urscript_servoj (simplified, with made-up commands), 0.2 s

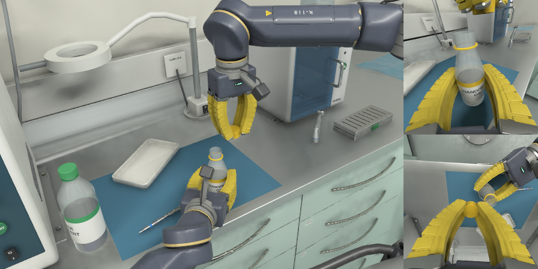R joints 92 4 -88 75 -126 113 -157, 624 81 165, 0 0 -100, -20 98 0, 20. L joints 26 43 -53 117 -11 -33 -107, 618 122 52, 85 -51 -12, -52 -86 0, 45. Camera -9 295 581, 83 -18 -53, -26 -96 -7
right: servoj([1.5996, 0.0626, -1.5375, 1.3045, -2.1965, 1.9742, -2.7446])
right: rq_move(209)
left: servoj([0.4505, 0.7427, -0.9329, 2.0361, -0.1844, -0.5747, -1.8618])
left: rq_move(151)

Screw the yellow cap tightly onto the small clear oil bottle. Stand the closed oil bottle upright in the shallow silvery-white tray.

right: servoj([1.6030, -0.0120, -1.5302, 1.2659, -2.1996, 1.9803, -2.7110])
right: rq_move(254)
left: rq_move(174)
